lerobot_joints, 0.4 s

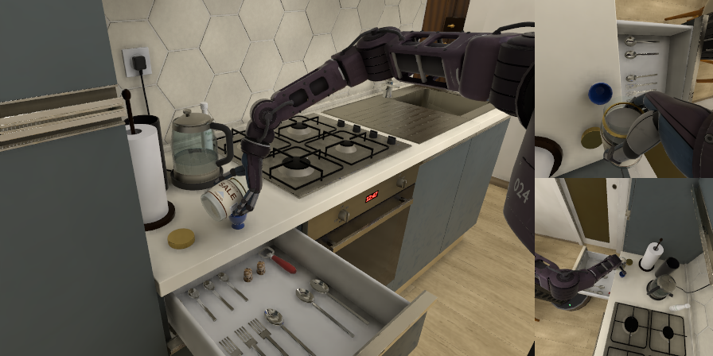R joints 86 67 -114 85 -75 43 16, 527 -356 997, 80 12 -59, -60 28 -75, 64, tips 13 3 105, 18 79 106, 4 80 105, -10 78 102, -23 78 91. Torso joints 808. Camera 380 349 1422, 7 -88 -47, -100 -8 0
{"j1.pos": 86.3, "j2.pos": 67.0, "j3.pos": -113.6, "j4.pos": 85.2, "j5.pos": -75.2, "j6.pos": 43.0, "j7.pos": 16.4, "grip.pos": 79, "thumb_x.pos": 13.0, "thumb_y.pos": 3.0, "thumb_z.pos": 105.0, "index_x.pos": 18.1, "index_y.pos": 78.6, "index_z.pos": 105.6, "middle_x.pos": 3.9, "middle_y.pos": 80.1, "middle_z.pos": 105.4, "ring_x.pos": -10.2, "ring_y.pos": 78.0, "ring_z.pos": 101.9, "little_x.pos": -22.8, "little_y.pos": 77.9, "little_z.pos": 90.6, "t1.pos": 808.4}

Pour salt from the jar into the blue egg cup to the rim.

{"j1.pos": 81.5, "j2.pos": 66.4, "j3.pos": -111.5, "j4.pos": 82.1, "j5.pos": -72.9, "j6.pos": 28.8, "j7.pos": 25.3, "grip.pos": 60, "thumb_x.pos": 13.1, "thumb_y.pos": 31.0, "thumb_z.pos": 103.0, "index_x.pos": 17.4, "index_y.pos": 62.2, "index_z.pos": 106.5, "middle_x.pos": 3.3, "middle_y.pos": 70.7, "middle_z.pos": 104.7, "ring_x.pos": -10.7, "ring_y.pos": 72.8, "ring_z.pos": 102.0, "little_x.pos": -22.7, "little_y.pos": 78.0, "little_z.pos": 90.8, "t1.pos": 808.5}
